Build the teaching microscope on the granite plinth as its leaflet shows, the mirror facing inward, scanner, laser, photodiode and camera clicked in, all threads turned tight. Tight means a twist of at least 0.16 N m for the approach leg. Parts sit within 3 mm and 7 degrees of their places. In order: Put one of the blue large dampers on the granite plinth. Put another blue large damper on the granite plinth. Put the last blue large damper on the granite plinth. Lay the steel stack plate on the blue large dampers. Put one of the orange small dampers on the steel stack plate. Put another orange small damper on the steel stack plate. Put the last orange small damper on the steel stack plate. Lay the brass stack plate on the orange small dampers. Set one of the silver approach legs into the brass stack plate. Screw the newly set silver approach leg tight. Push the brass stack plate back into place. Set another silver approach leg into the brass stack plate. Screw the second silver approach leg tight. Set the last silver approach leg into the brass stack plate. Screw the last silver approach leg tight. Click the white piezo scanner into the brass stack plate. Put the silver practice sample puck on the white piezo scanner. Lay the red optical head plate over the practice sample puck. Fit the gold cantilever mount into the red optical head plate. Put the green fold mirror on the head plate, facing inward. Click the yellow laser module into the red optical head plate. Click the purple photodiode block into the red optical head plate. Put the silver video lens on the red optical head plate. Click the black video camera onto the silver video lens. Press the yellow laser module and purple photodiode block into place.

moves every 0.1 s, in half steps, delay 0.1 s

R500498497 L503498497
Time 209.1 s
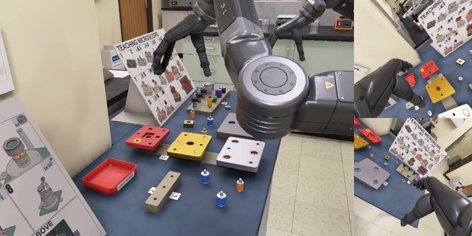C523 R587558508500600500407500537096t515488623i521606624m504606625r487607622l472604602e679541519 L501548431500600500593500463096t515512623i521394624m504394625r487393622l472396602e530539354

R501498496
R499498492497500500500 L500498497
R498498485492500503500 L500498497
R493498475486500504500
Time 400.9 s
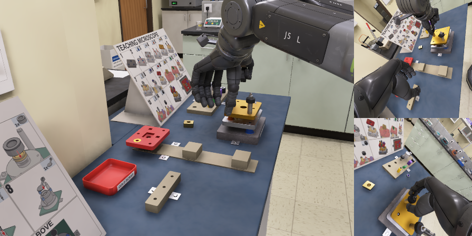C523 R539577475500600500509500600027t515525624i524566625m507569625r490542556l478542551e585515508 L520559402500600500538500407036t515479624i521428625m504428625r488427622l473425609e570525316

R504498501499398502500i500503500r500500503l500500503e534476559
R503498500499398502500r500499504l500499503
R503496500500398500500i499502500r500498507l501498506
R503498500500398500500e549498577
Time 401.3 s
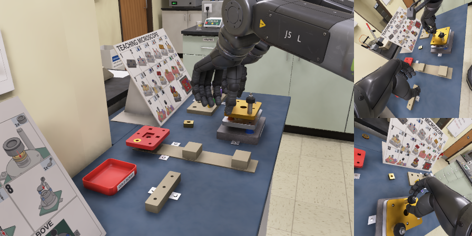C523 R539577475500600500438500579030t515524624i524569625m507569625r490542559l478541554e592510521 L520559402500600500538500407036t515479624i521428625m504428625r488427622l473425609e570525316

R504498501499398502500r500500504l500500503
R504498501499400502500r500500502l500500502
R503500503500400500500r500500502l500500502e553528570
R502498501500402500500
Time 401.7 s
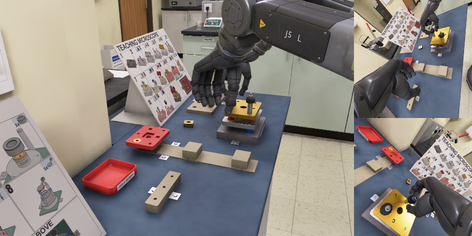C523 R540577475500600501401500515030t515524624i523569626m507569625r490541564l478540558e603513537 L520559402500600500538500407036t515479624i521428625m504428625r488427622l473425609e570525316

R502498501497410500500r500500502
R502498501497418500500r500500501
R502498504498420499500
R500498503498420499500l501499500
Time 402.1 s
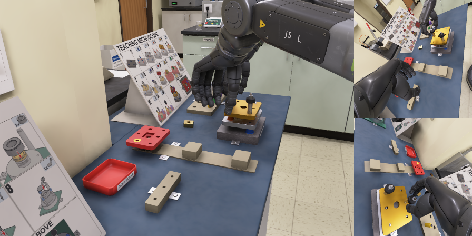C523 R540577475500600501413500451030t515524624i523569626m507569625r490540566l478540559e610519547 L520559402500600500538500407036t515479624i521428625m504428625r488427622l473425609e570525316

R500498503497422500500e488568505
R503500503499416502500e476586495
R505500504500408500500
R503500503500404500500
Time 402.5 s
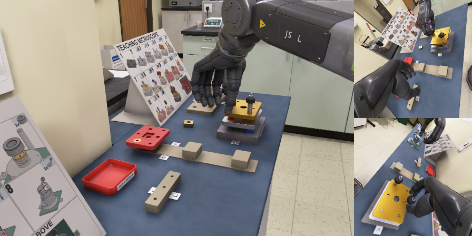C523 R540577475500600500456500410030t515524624i523569626m507569625r490540566l479539559e608532548 L520559402500600500538500407036t515479624i521428625m504428625r488427622l473425609e570525316

R502498501500400500500
R503498500500420500500
R503496500500458500500
hold
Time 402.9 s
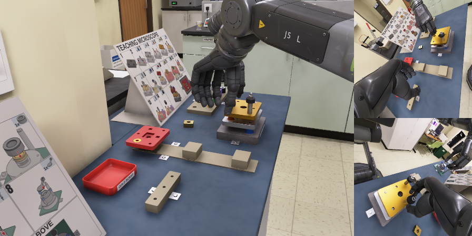C523 R540577475500600500516499401030t515524624i523569626m507569625r490540566l479539559e598540539 L520559402500600500538500407036t515479624i521428625m504428625r488427622l473425609e570525316

R505498504
hold
hold
R502500501500504500500t500502500i500497500m500497500
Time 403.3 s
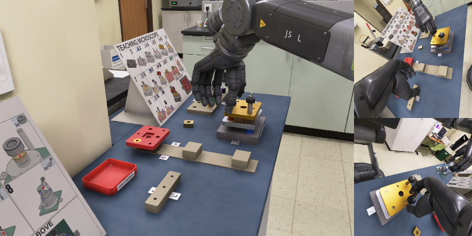C523 R540577475500600500518500402030t515524624i523569626m507569625r490540566l479539559e597540538 L520559402500600500538500407036t515479624i521428625m504428625r488427622l473425609e570525316

Rt500505500i500495500m500495500
R504498501500504500500i500495500m500495500
R504498501t500504500i500494500m500495500
Rt500499500i500494500m500497500
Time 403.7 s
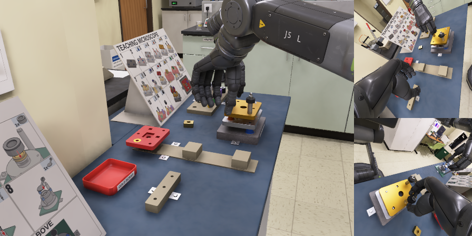C523 R540577475500600500515500401022t515528624i523565626m507565626r490540566l479539559e597540538 L520559402500600500538500407036t515479624i521428625m504428625r488427622l473425609e570525316

Ri500494500m499500500
Rt501504499i500498499m499498499
R503498503500506500500t501510498i499498498m500496498r500500498l500501499
R502498501500542500500i499497498m500495498r500500497l500500497e526490528
R502498501502580501500t501509498i499495498m500495498l501500497
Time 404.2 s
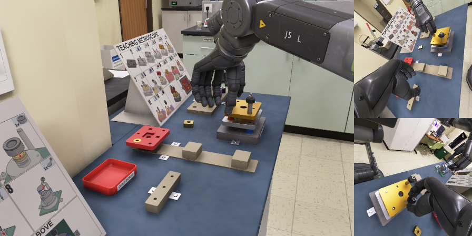C523 R540577475500600500514500401020t515528624i524562625m506564625r490540566l479539559e598540539 L520559402500600500538500407036t515479624i521428625m504428625r488427622l473425609e570525316

R503498500500596503500t501509498m500495498r500500497l501500497
R501496498499598502500t501510498i499494499m500494498r500500497l501501498e547456538
R500496500499594502500t501512497i499493498m500493498l500500498e536440523
R500498500499586502500t502513496m499492497r500500497l500500498
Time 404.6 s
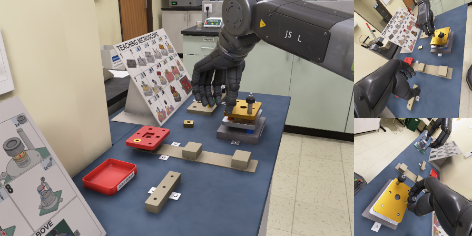C523 R540577475500600501452501413019t514529624i524562625m507563625r490540562l479539556e608534548 L520559402500600500538500407036t515479624i521428625m504428625r488427622l473425609e570525316

R501498498499582502500l500500498e511446499
R500498500499580502500t502514496m499493497r500501497l500501498e498444485
R500496500500580500500l500501498
R502496501498588499500
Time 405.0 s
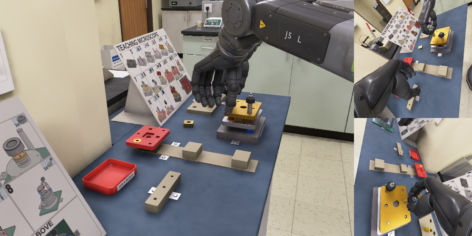C523 R540577475500600500410500456018t514529624i524561625m506562625r490540559l479540553e610522548 L520559402500600500538500407036t515479624i521428625m504428625r488427622l473425609e570525316

R500498500500596500500r500501498l500501499e458464450
R500498500500602500500
R502496501500604500500
R502496501500604500500r499501499l500501499e442482417
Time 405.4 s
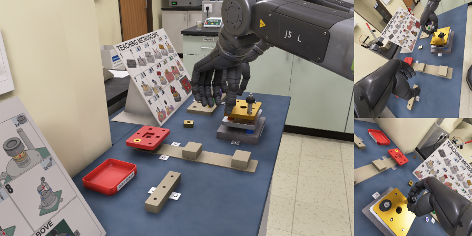C523 R539577475500600500403500522018t514529624i524561625m506562625r490541557l478541552e603515538 L520559402500600500538500407036t515479624i521428625m504428625r488427622l473425609e570525316

R502498501501604498500
R502496501501604498500
R502496501501604498500e457492415
R504498501501604498500e470470410
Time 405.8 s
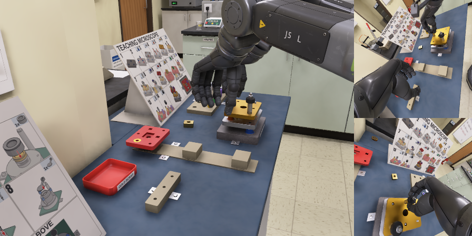C523 R539577475500600500445500583018t514529624i524561625m506563625r490542556l478542551e592513522 L520559402500600500538500407036t515479624i521428625m504428625r488427622l473425609e570525316

R503496500500604500500e471498427
R503496500500604500500e468542451
R504498501498602499500e474536456
R503496500497568497500
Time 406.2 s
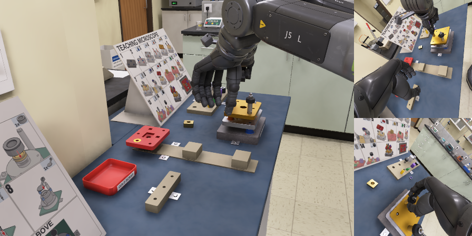C523 R539577475499600501518500598018t514529624i524561625m506563625r490542556l478542551e585514508 L520559402500600500538500407036t515479624i521428625m504428625r488427622l473425609e570525316

R504496498498528499500
hold
R504496498498502499500
Rt502512497i499495499m500494498r500501500
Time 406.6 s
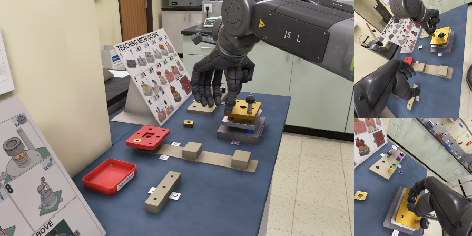C523 R539577476499600501546500589018t514529624i524561625m506563625r490542556l478542551e584516504 L520559402500600500538500407036t515479624i521428625m504428625r488427622l473425609e570525316

Rt502509498i499496499m500495498
Rt502508498i499497499
R503498500500498500500t500503499i500498499m500498499
R503498500500496500500t499500500i500500499m500500499r500499500
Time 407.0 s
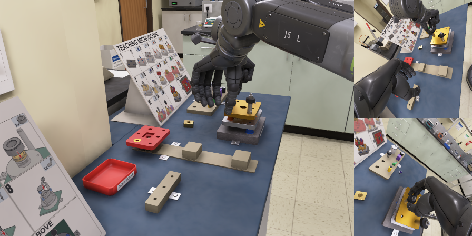C523 R539577475500600500547500588019t515529624i524562625m506563625r490543556l478542551e584516504 L520559402500600500538500407036t515479624i521428625m504428625r488427622l473425609e570525316

R504498501500496500500t499499500i500501500m500501500
R504496501500496500500t499498500i500501500m500502500
R504498501500466500500t500498500i500502500m500502500e502504515
R502498501500426500500t500496500i500504500m500504500
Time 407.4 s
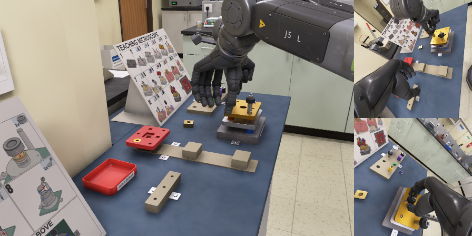C523 R539577475500600501544500590022t514527624i524564625m506565625r490542556l478542551e584516504 L520559402500600500538500407036t515479624i521428625m504428625r488427622l473425609e570525316

R502498501499402502500t500498500
R504496501499398502500i500503500r500500501l500500501e529468549
R504498501500398500500i500502500m500501500r500499504l500498504
R503498500500398500500l500499503
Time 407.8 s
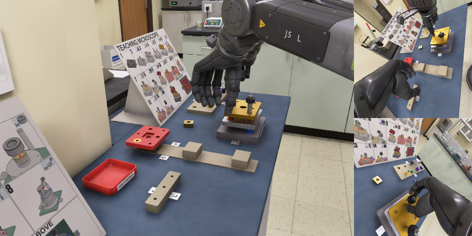C523 R539577475500600500482500598028t514525624i524567625m506569625r490542556l478542551e588512514 L520559402500600500538500407036t515479624i521428625m504428625r488427622l473425609e570524316

R503496500500398500500t501500500r500499507l500499504e542494571
R503498503500400500500
R503498503500398500500r500499504l501498504e553506579
R504498501500398500500r500500502
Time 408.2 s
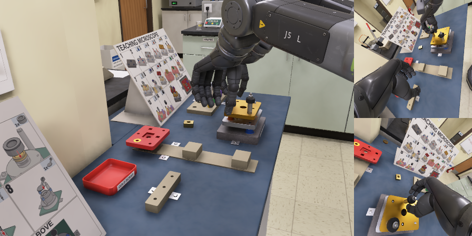C523 R539577475500600500420500560029t515525624i524569625m506569625r490540563l478541555e596511528 L520559402500600500538500407036t515479624i521428625m504428625r488427622l473425609e570525316

R504498501497400500500r500500502l501499503
R503500503497402500500e551532563
R500498503499408502500
R502498501500416500500l500500501
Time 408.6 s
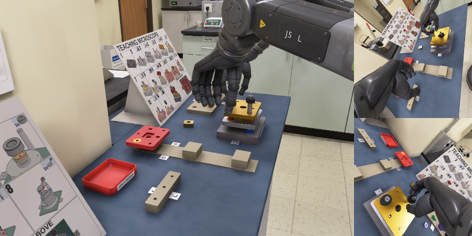C523 R540577475500600500401500490029t515525624i524569625m506569625r490540566l479539559e608515543 L520559402500600500538500407036t515479624i521428625m504428625r488427622l473425609e570525316

R502498501498420499500
R500498503497422500500
R500498503497422500500e491566508
R503498503498418499500e476586495
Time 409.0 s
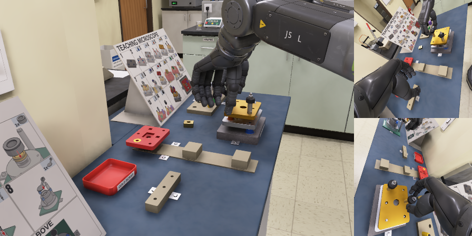C523 R540577475500600501424500435029t515525624i524569625m506569625r490540566l478539560e611523549 L520559402500600500538500407036t515479624i521428625m504428625r488427622l473425609e570525316

R503500503500410500500
R503500503500402500500
R503500503500398500500
R503498500500416500500
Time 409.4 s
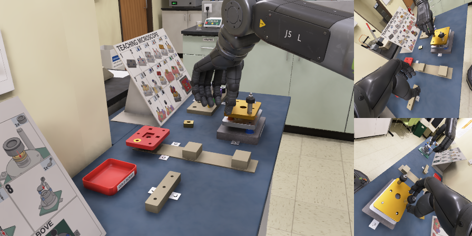C523 R540577475500600500479500402029t515525624i524569625m506569625r490540566l478539560e604537545 L520559402500600500538500407036t515479624i521428625m504428625r488427622l473425609e570524316

R503498500500454500500
hold
hold
R503498503500500500500
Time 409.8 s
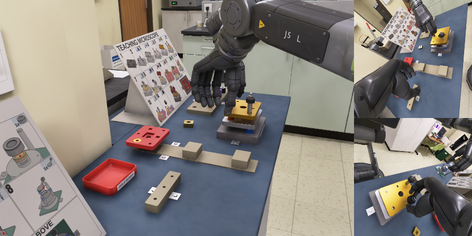C523 R540577475500600500518500402029t515525624i524569625m506569625r490540566l478539560e597540538 L520559402500600500538500407036t515479624i521428625m504428625r488427622l473425609e570524316

hold
hold
R502498501500502500500t500504500i500496500m501495500
R502500501502504501500
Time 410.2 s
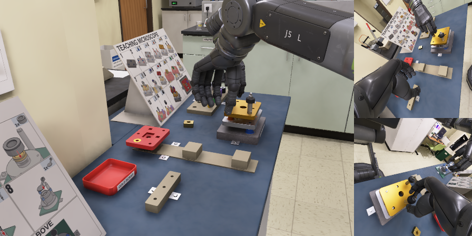C523 R540577475500600500518499402029t515525624i524569625m506569625r490540566l478539560e597540537 L520559402500600500538500407036t515479624i521428625m504428625r488427622l473425609e570524316

R504500501502504501500t500504500i500495500m500495500
R504498501t500504500i500495500m500495500
Rt500499500i500495500m500499500
Ri500495500
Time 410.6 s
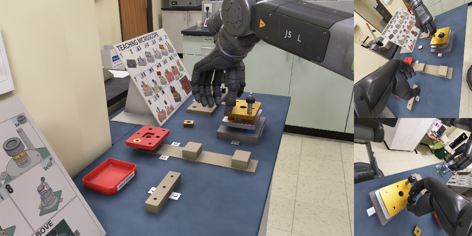C523 R540577475500600500516500401021t515528624i524564625m506564626r490540566l478539560e598540538 L520559402500600500538500407036t515479624i521428625m504428625r488427622l473425609e570524316

R502498501t500503499i499499499m500497498
R502498501500508500500t501509498i499497499m500494498r500500498l501500498
R502498501500542500500t501512498i499496499m499493498r500500497
R502498501500580500500i499495499l501501497e547482549
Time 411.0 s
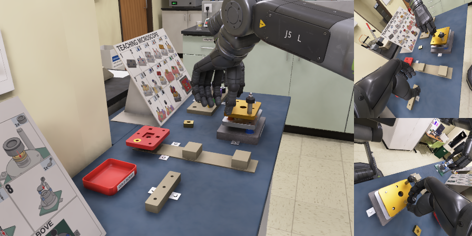C523 R540577475500600500510500401020t515528624i524562625m507563625r490540565l479539559e598540538 L520559402500600500538500407036t515479624i521428625m504428625r488427622l473425609e570524316

R503498500499596502500t501510498r500500497
R503498500499598502500t501512497i499494498r500500497l501500497e548450539
R501498498499592502500t501513496m500493497l500500498
R501498498499588502500i499493498m500492497r500500497l500500498
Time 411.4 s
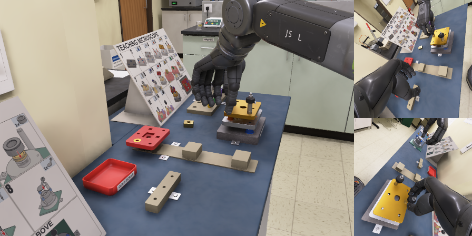C523 R540577475500600500445501417018t515529624i524561625m506563626r490540561l479540555e608533548 L520559402500600500538500407036t515479624i521428625m504428625r488427622l473425609e570524316

R500498500499584502500l500500498e511444499
R500498500500580500500t502514496i498494498r500501497l500501498e498440485
R500498500500580500500
R500498500500588500500
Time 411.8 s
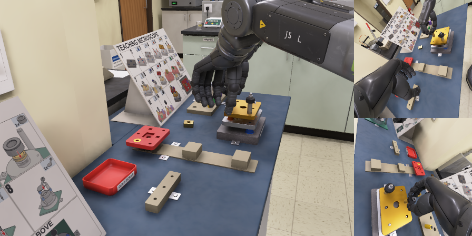C523 R540577475500600501407500463018t514529624i524561625m506562626r490541559l479540553e610521548 L520559402500600500538500407036t515479624i521428625m504428625r488427622l473425609e570525316

R502498501500598500500m500493497r500501498l500501498e457468449
R502498501500602500500
R502498501500604500500e442474423
R502498501500604500500r499501499
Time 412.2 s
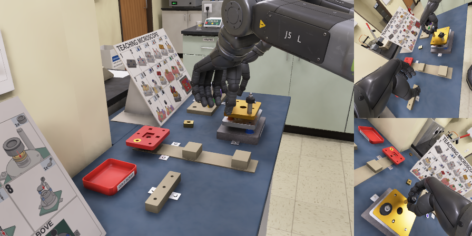C523 R539577475500600500405500531018t514529624i523561625m506563626r490542556l478541551e602515538 L520559402500600500538500407036t515479624i521428625m504428625r488427622l473425609e570525316

R502498501500606500500
R502498501501604498500e449502418
R504498501500604497500e456498416
R504498501500604497500e469476411
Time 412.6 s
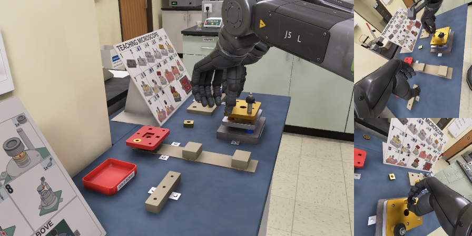C523 R539577475499600500453500588018t514529624i523561625m506563626r490542556l478541551e591513522 L520559402500600500538500407036t515479624i521428625m504428625r488427622l473425609e570525316

R503496500500604500500
R503496500500602500500e468538448
R504498501498600499500e473540458
R504498501498570499500
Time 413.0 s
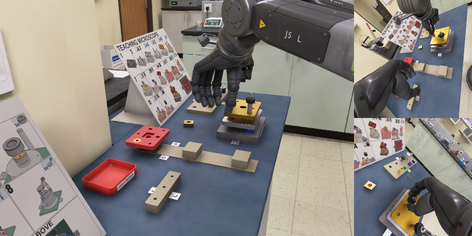C523 R539577475499600500527500596018t514529624i523561625m506563626r490542556l478541551e585514508 L520559402500600500538500407036t515479624i521428625m504428625r488427622l473425609e570525316

R504496498500528500500
hold
Rt502510498i500496499m500494498r500501500
Rt502508498m500495498
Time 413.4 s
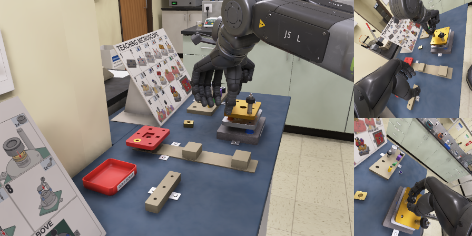C523 R539577475500600501546500589018t514529624i524562625m506563626r490543556l478541551e583516504 L520559402500600500538500407036t515479624i521428625m504428625r488427622l473425609e570525316

Rt500503499i500498499m500498499
R503498500500496500500t499500500i499500500m500500499r500499500
Rt499499500i499501500m500501500r500499500
R503498500500496500500t500498500i499502500m500502500
R504498501498466499500t500498500i500502500m500502500e502504515
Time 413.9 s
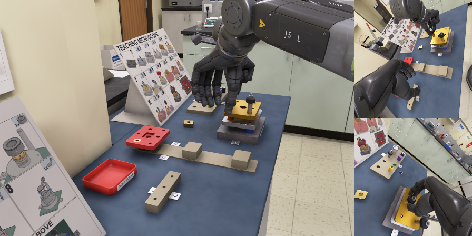C523 R539577475500600501545499589021t514528624i524563626m506565626r490542556l478541551e583516504 L520559402500600500538500407036t515479624i521428625m504428625r488427622l473425609e570525316

R503498503498426499500t500495500i500505500m500505500
R503498503499404502500t500497500i500505500r500500503l501498503
R502496501500400503500t501498500m500503500r500499504l501498505e529468549
R502496501500398500500r500499507l500499504
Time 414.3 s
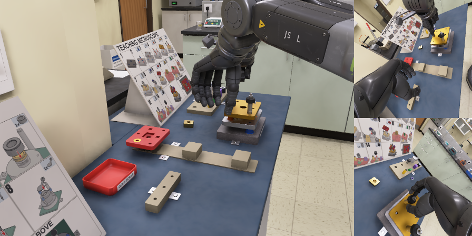C523 R539577475500600500492500600030t514524624i524569626m506570626r490542558l479540552e586515511 L520559402500600500538500407036t515479624i521428625m504428625r488427622l473425609e570525316

R502496501500398500500l500499502
R504500501500398500500r500499505l500500502e543488569
R504498501500398500500
R503498500500398500500r500500502
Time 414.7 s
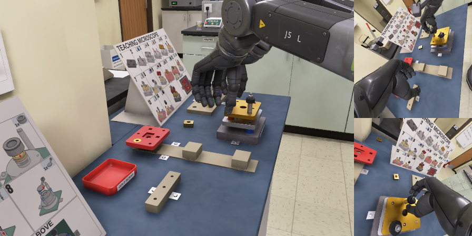C523 R539577475500600500425500567031t515524624i524570626m506570626r490540564l478539556e594510524 L520559402500600500538500407036t515479624i521428625m504428625r488427622l473425609e570525316

R502498501499400502500r500500501l501500502e555522580
R503498503497400500500
R503498503498402499500e551528563
R502498501497408500500l500500502
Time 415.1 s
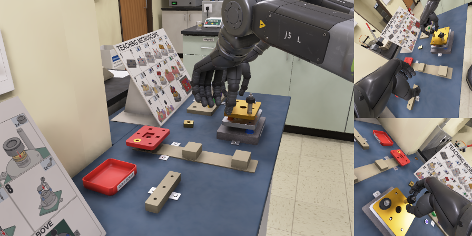C523 R539577475500600501400500498031t515524624i524570626m506570626r490540566l479539558e605514540 L520559402500600500538500407036t515479624i521428625m504428625r488427622l473425609e570525316

R502498501497416500500
R502500501497422500500l500500501
R500498503499422502500
R500498503500422500500e489566506
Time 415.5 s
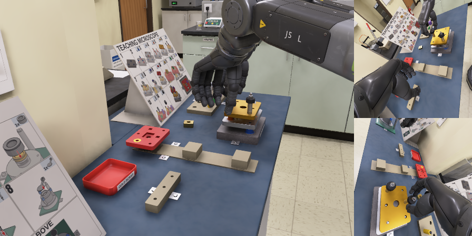C523 R540577475500600500420500441031t515524624i524570626m506570626r490540566l479539560e611521548 L520559402500600500538500407036t515479624i521428625m504428625r488427622l473425609e570525316

R503498503500418500500e474586493
R503500503498408499500
R503500503500402500500
R504500501500398500500
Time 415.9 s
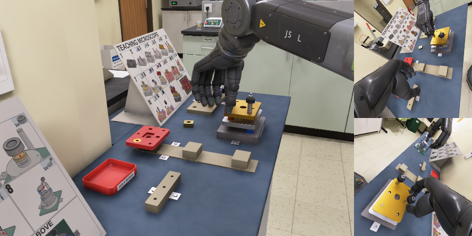C523 R539577475500600500470500405031t515524624i524570626m506570626r490540566l479539560e606536547 L520559402500600500538500407036t515479624i521428625m504428625r488427622l473425609e570525316

R504498501500416500500
R503498500500454500500
hold
hold
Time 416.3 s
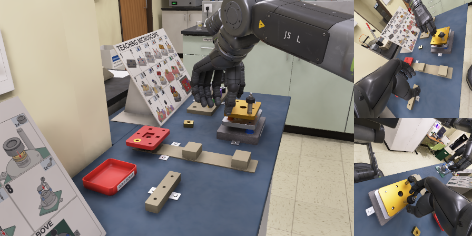C523 R539577475500600500518500402031t515524624i524570626m506570626r490540566l479539560e597540538 L520559402500600500538500407036t515479624i521428625m504428625r488427622l473425609e570525316

R503498503500500500500
hold
R502498501
R503498503500502500500t500505500i500494500m500494500
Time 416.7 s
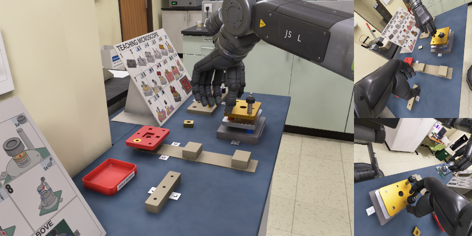C523 R540577475500600500518500402031t515524624i524570626m506570626r490540566l479539560e597540537 L520559402500600500538500407036t515479624i521428625m504428625r488427622l473425609e570525316

R503498503500504500500
R504500501i500494499m500494499
R504500501502502501500t500504500i500493499m500494499
Rt500499500i500494500m500499500
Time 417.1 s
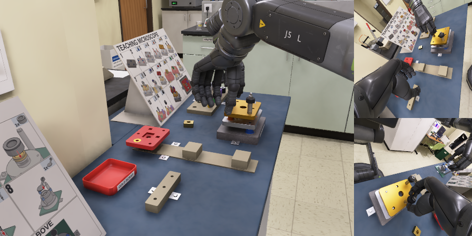C523 R540577475501600500516500401022t515528624i524564625m506565626r490540566l479539560e597540538 L520559402500600500538500407036t515479624i521428625m504428625r488427622l473425609e570525316

Rt500501500i499500500m500499500
Rt501507498i499499499m500497498r500500499l500500499
Rt501513496i499497498m500494497r500500497l501500497
R502498501500520500500t501511497m500495498e512494513
R502498501500560500500i500495499m500494498r500500497
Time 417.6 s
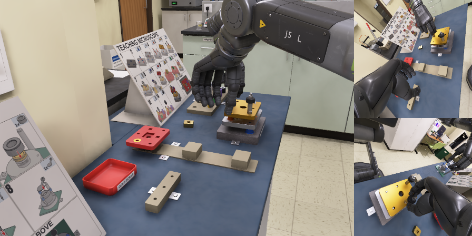C523 R540577475500600500516500401020t515529624i523563625m506564625r490540565l479539559e597540538 L520559402500600500538500407036t515479624i521428625m504428625r488427622l473425609e570525316

R503496500499588502500t501509498r500500497l501500498e549478551
R503498500499598502500t501510498l501500498
R501498498499598502500t501512497i499494498m499493498r500500497l500500498e543446533
R501496498499590502500t502513497r500500497l500500498
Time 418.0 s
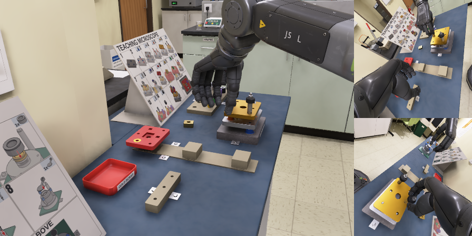C523 R540577475500600501461501408019t515529624i524562625m507564625r490540561l479539556e606536547 L520559402500600500538500407036t515479624i521428625m504428625r488427622l473425609e570525316

R501496498499584502500l500500498
R500498500499582502500t502514496m500493497r500501497l500501498e504446493
R500498500500580500500l500501498 Le500500500
R502498501500582500500
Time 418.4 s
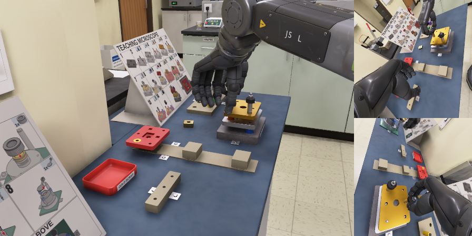C523 R540577475500600500414500449018t515529624i524562625m506563625r490540558l479540553e610524548 L520559402500600500538500407036t515479624i521428625m504428625r488427622l473425609e570525316

R500496500500590500500
R500498500500600500500r500501499l500501499
R500498500500602500500e444472430
R502496501500604500500
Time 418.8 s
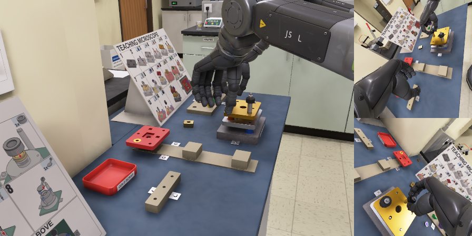C523 R539577475500600500401500511018t514529624i524562625m506563625r490541557l478541552e604516540 L520559402500600500538500407036t515479624i521428625m504428625r488427622l473425609e570525316

R500496503500604500500t503514496r499502499
R500498503501606498500e448490417
R503498503501604498500
R504498501501604498500e463484415
